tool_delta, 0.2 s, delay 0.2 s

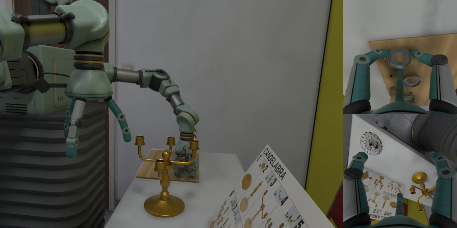R -170 156 536, 0 100 0, 10 0 99, 142, tips 0 -82 147, 71 41 147, -71 41 147. L 76 440 1054, -1 100 0, -95 0 -33, 55, tips 0 35 147, 31 -18 147, -31 -18 147. Base. Camera 464, 1 17 99, 100 -4 0

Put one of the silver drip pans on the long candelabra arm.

L500500500500500500482t500490497i487508496m512507496 B500500500
